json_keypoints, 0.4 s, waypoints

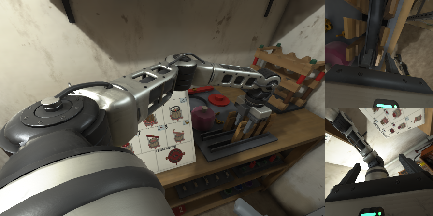R 168 60 274, -25 96 11, -50 -3 -86, 110. L 578 227 119, 0 -1 -100, -27 -96 1, 36. Base. Head 57 38. Camera 87 73 523, 43 66 -61, 84 -54 0
{"right": {"points": [197.8, -55.4, 260.8, 200.8, 62.3, 329.8, 135.2, 58.0, 217.7]}, "left": {"points": [577.7, 228.4, 238.8, 570.6, 200.4, 119.0, 585.5, 254.3, 118.6]}, "base": [0.0, 0.0, 0.000], "head": [0.999, 0.661]}

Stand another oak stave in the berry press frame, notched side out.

{"right": {"points": [197.7, -55.7, 260.8, 200.7, 62.0, 329.9, 135.1, 57.7, 217.7]}, "left": {"points": [576.9, 227.9, 226.1, 570.2, 200.0, 106.2, 584.9, 254.0, 105.9]}, "base": [-0.1, 0.0, 0.000]}
